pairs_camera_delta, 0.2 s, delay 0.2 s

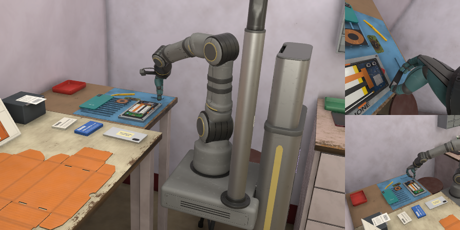R -54 -84 1571, -2 92 39, -4 -40 92, 45, tips 13 10 104, 17 66 105, 3 68 105. Base. Camera 581, 3 -92 -39

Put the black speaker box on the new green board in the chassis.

position x=-28 y=+16 z=-40 rotation rx=+0.3 ry=-18.7 rz=-7.8 grip=-15 thumb thumb_x=+1 thumb_y=+8 thumb_z=-1 index index_x=+0 index_y=-3 index_z=-1 middle middle_x=+0 middle_y=-3 middle_z=+0 | base forward=+0 left=+0 turn_left=+0.0
